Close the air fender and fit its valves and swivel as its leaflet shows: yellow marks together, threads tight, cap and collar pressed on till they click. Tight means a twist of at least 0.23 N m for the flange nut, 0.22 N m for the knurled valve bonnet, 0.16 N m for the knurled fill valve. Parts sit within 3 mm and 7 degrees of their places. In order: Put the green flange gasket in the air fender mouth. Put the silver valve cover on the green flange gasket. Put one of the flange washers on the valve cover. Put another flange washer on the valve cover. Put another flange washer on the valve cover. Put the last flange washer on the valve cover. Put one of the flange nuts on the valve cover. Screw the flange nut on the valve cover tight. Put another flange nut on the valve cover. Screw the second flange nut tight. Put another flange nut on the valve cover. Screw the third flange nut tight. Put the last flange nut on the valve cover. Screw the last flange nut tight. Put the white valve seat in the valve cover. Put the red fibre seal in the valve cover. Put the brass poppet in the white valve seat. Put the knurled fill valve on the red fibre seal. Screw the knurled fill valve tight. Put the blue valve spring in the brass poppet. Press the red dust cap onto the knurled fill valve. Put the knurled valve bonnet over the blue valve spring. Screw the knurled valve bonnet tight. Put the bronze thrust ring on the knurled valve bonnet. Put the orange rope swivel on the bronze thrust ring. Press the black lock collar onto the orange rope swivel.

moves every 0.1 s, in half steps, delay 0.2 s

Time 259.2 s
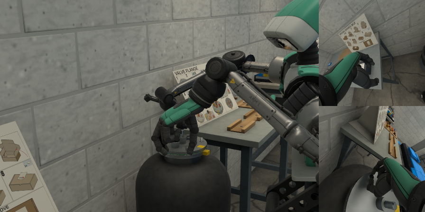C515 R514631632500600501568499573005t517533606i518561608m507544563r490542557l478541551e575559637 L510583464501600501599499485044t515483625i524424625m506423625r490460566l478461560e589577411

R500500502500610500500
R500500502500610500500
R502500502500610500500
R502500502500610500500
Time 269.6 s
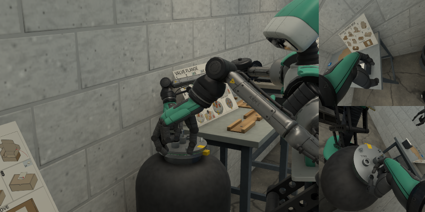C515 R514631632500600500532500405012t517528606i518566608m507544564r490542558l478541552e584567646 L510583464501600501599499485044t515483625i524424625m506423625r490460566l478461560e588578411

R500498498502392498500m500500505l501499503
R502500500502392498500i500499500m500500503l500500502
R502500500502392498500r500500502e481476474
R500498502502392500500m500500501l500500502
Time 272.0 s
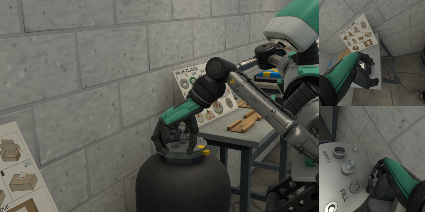C515 R514632632500600501400500499012t517528606i518566608m507543574r490541566l478539560e614555659 L510583464501600501599499485044t515483625i524424625m506423625r490460566l478461560e588578411

hold
Rt500505500i500495500
hold
Ri500495500
Ri500495500
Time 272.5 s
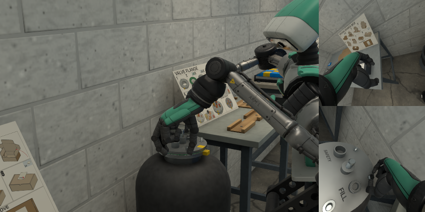C515 R514632632500600500400500498011t517528606i518566608m507543574r490541566l478539560e614555659 L510583464501600501599499485044t515483625i524424625m506423625r490460566l478461560e588578411

Ri500499500
R502500500t500501500
Rt500503500i500501499
Rt500503500
Rt500503500
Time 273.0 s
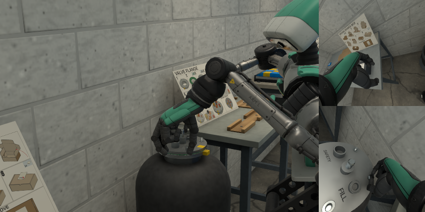C515 R514632632500600500400500498004t517534606i518562608m507543574r490540566l478539560e614555659 L510583464501600501599499485044t515483625i524424625m506423625r490460566l478461560e588578411

Rt500499499i500498499
Rt501501498i501495498m500500499r500500499l500501498
Rt501504497i501493497m500500497r500500497l501500497
R500500500500516500500l501501497
R502500498500548500500m500500497r500500497l501501497e496524501
R502500500500578500500m500500497r500500497
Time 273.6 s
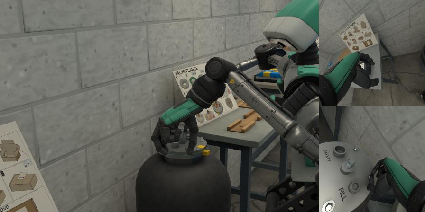C515 R514632633500600500400500499004t518534606i518562608m507543572r490540564l479539558e614555659 L510583464501600501599499485044t515483625i524424625m506423625r490460566l478461560e588578411

R500500500500598500500m500500497l500500498
R500500500500608500500m500500497r500500497l500500498
R500500500502612500500
R500500500502612500500m500500497r500501497l500501498
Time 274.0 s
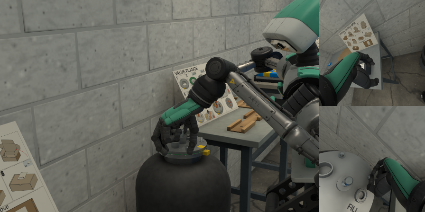C515 R514632633500600499415500553004t518534606i518562608m507544568r490540561l479540555e609558659 L510583464501600501599499485044t515483625i524424625m506423625r490460566l478461560e588578411

R500500500502614500500
R500500500502614498500t500506498m500500497r500501498l500501498e411504444
R500500500500614498500
R500500500500612498500
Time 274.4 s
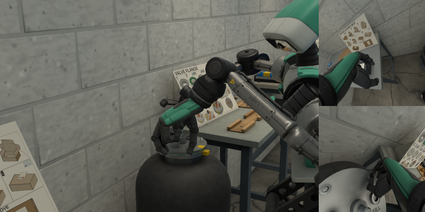C515 R514632633498600500480500598004t518533606i518561608m507544565r490541558l478541553e592559652 L510583464501600501599499485044t515483625i524424625m506423625r490460566l478461560e588578411

R502502500500612498500t501508497m500501499r500501499l500501499e434502440
R502502500500612498500e443486440
R500500500500614498500e451494441
R500500500500614500500e461512451
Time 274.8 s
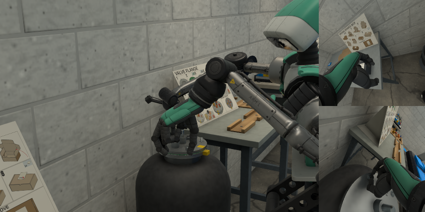C515 R514632632499600501556500583005t517533607i518561607m507544563r490542557l478542551e578561640 L510583464501600501599499485044t515483625i524424625m506423625r490460566l478461560e589577411

R500500502500614500500
R502500502500612500500
R502500502500612500500
R502502502500612502500
